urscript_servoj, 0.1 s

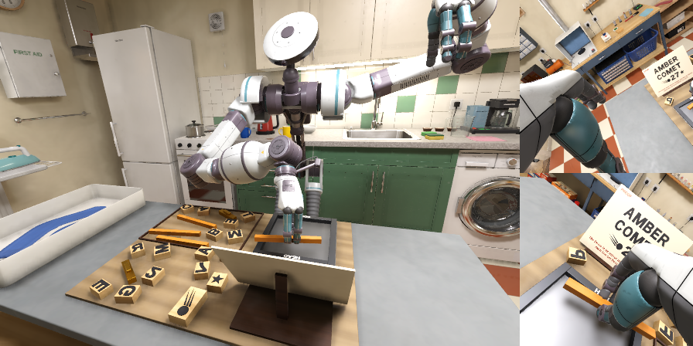R joints 80 19 -66 109 23 -90 61, 694 116 894, 5 2 -100, 98 19 5, 10, tips 22 43 153, 29 73 154, 6 73 155. L joints 41 105 18 117 101 -80 32, 535 451 1346, 0 0 -100, -100 0 0, 119, tips 21 14 152, 30 -130 154, 6 -130 154. Torso joints 449. Base. Camera 1287 230 1288, -90 -31 -32, -31 95 -5
servoj([1.3917, 0.3348, -1.1570, 1.9011, 0.4054, -1.5663, 1.0601]) # right
rq_move(234) # right
set_thumb([0.022, 0.043, 0.153]) # right
set_index([0.029, 0.073, 0.154]) # right
set_middle([0.006, 0.073, 0.155]) # right
servoj([0.7230, 1.8346, 0.3218, 2.0502, 1.7573, -1.4013, 0.5531]) # left
rq_move(0) # left
set_thumb([0.021, 0.014, 0.152]) # left
set_index([0.030, -0.130, 0.154]) # left
set_middle([0.006, -0.130, 0.154]) # left
set_torso([0.449])
set_base([0.000, 0.000, 0.0000])

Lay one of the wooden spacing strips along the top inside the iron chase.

servoj([1.3799, 0.2710, -1.1725, 1.8784, 0.3322, -1.6749, 1.1720]) # right
rq_move(255) # right
set_thumb([0.024, 0.058, 0.147]) # right
set_index([0.029, 0.062, 0.151]) # right
set_middle([0.006, 0.067, 0.152]) # right
servoj([0.7217, 1.8341, 0.3215, 2.0516, 1.7569, -1.3993, 0.5549]) # left
